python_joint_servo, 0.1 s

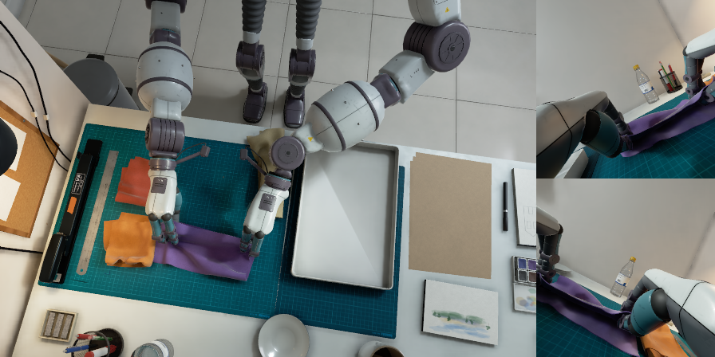R joints 25 13 -14 89 -11 -21 33, 806 -175 37, 63 12 -77, 78 -4 63, 0, tips 23 48 154, 30 65 156, 6 60 154. L joints 49 27 -62 87 -30 -41 87, 803 20 34, 56 -17 -81, -82 5 -58, 0, tips 20 -48 154, 30 -63 155, 6 -62 154. Torso joints 527. Base. Camera 924 78 1038, -29 -3 -96, -14 99 1
right.servo_j([0.434, 0.224, -0.238, 1.553, -0.184, -0.359, 0.568])
right.gripper.move(0.000)
right.move_thumb(0.023, 0.048, 0.154)
right.move_index(0.030, 0.065, 0.156)
right.move_middle(0.006, 0.060, 0.154)
left.servo_j([0.851, 0.472, -1.088, 1.515, -0.528, -0.712, 1.527])
left.gripper.move(0.000)
left.move_thumb(0.020, -0.048, 0.154)
left.move_index(0.030, -0.063, 0.155)
left.move_middle(0.006, -0.062, 0.154)
torso.move(0.527)
base.move(0.000, 0.000, 0.000)

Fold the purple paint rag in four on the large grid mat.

right.servo_j([0.422, 0.198, -0.213, 1.554, -0.218, -0.354, 0.566])
right.move_thumb(0.023, 0.063, 0.149)
right.move_index(0.029, 0.052, 0.151)
right.move_middle(0.006, 0.058, 0.153)
left.servo_j([0.846, 0.471, -1.085, 1.514, -0.547, -0.708, 1.532])
left.move_thumb(0.023, -0.066, 0.148)
left.move_index(0.029, -0.050, 0.151)
left.move_middle(0.006, -0.057, 0.153)
